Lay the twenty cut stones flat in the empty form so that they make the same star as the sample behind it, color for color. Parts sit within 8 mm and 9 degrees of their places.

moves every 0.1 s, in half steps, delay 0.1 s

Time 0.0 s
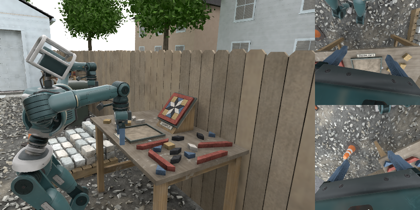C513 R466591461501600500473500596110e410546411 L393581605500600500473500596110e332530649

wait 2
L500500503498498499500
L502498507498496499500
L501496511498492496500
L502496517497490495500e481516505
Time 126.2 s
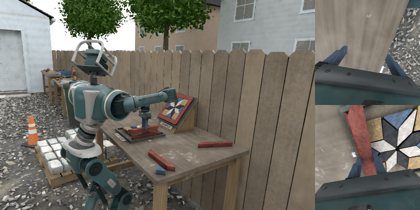C513 R482635628500600500446501584034e523561568 L405636696501600500413500452110e331570690

R441496607e442512605
R441496607e436510597
R441498607
R444498604
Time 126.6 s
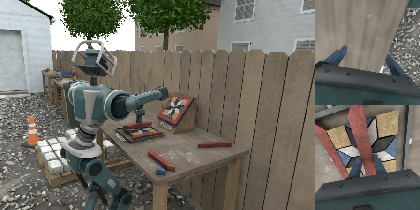C513 R470635651500600499446501584034e511563591 L405636696501600500413500452110e331570690

R451500594
R460502578
R474506554
R486510533
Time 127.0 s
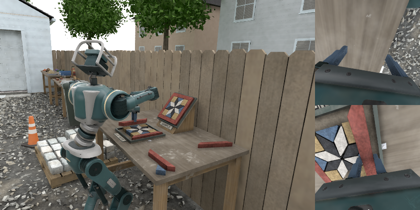C513 R457636672500600499446500584034e493568608 L405636696501600500413500452110e331570690

R497506516
hold
hold
R501496498
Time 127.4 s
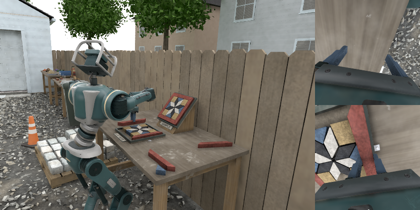C513 R456638675500600500446500584034e491569609 L405636696501600500413500452110e331570690

hold
R501500498
R501506498
R500516497497500497500
R501520496492500494500
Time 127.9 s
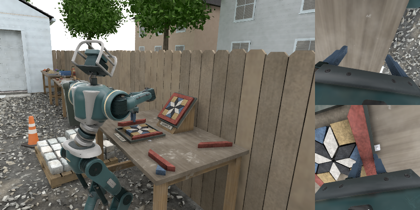C513 R456639674500600500446500584034e491571610 L405636696501600500413500452110e331570690

R501516496491500492500
R503510497491500492500
R501510498489500494500
R500514500489498494500
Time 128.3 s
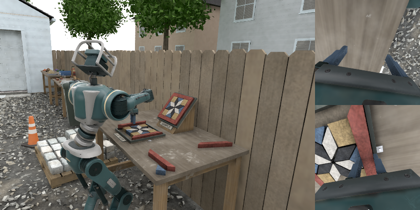C513 R457643674505600494447508584034e488572612 L405636696501600500413500452110e331570690

R499512502492498494500
R499508502495500496500
R500504500497500497500
R500502500
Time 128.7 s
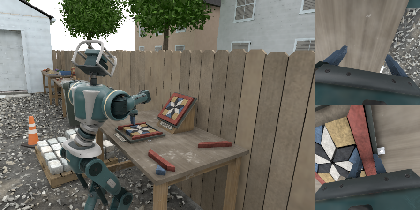C513 R457647674508599488447515583034e482575614 L405636696501600500413500452110e331570690

hold
hold
R500502500500500500510
R500502500500500500509
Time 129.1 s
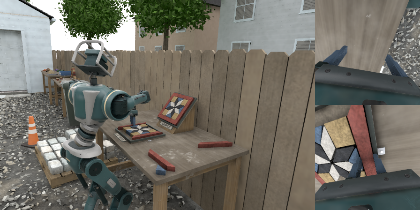C513 R457647674509599487447515583035e482575614 L405636696501600500413500452110e331570690

hold
hold
R505488497
R518466491501502498500
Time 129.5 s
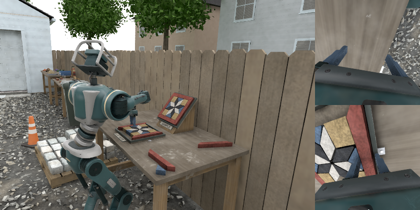C513 R457646674509599487447515583043e482575614 L405636696501600500413500452110e331570690

R546460478504504498509
R584472460507504495500
R613488447508506494500
R619496443506508492500e588470427
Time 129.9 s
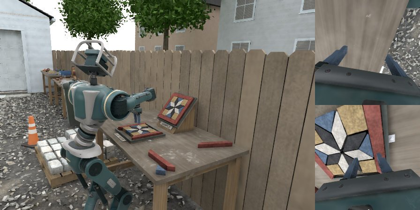C513 R473640667512599492450513586052e497568605 L405636696501600500413500452110e331570690

R619500443506508492500e575476430
R619500443506508492500e570482423
R619500443506508492500e564486418
R619500443506508492500e556488419
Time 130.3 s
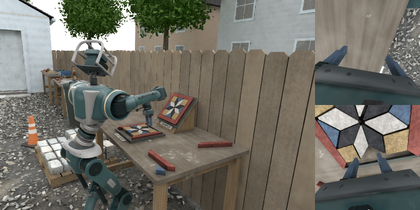C513 R498640654517598496456511589052e513564589 L405636696501600500413500452110e331570690

R619500443506506492500
R619500443508506491500
R618500441508508491500
R621500441508508491500
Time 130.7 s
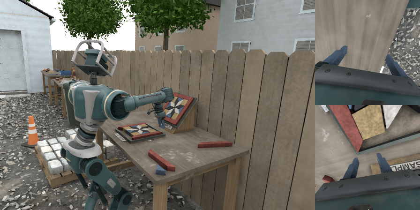C513 R521640644522598500461508592052e521563576 L405636696501600500413500452110e331570690

R619500443505508491500
R621500441505508491500
R619498443506508489500e512500440
R621498441506508489500
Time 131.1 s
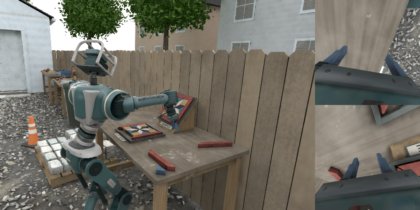C513 R550640630529596504467506594052e527564557 L405636696501600500413500452110e331570690

R619498443506508489500
R619500443506506489500
R619500443506506489500
R621500441506508489500
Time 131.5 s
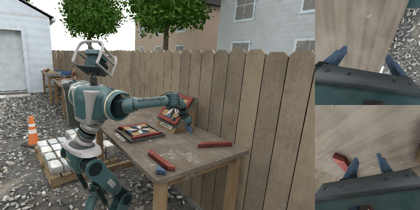C513 R572639619535593506472504596052e528566549 L405636696501600500413501452110e331570690

R621500441506508489500
R619498443506508489500
R611498446505508491500
R598498453505506491500
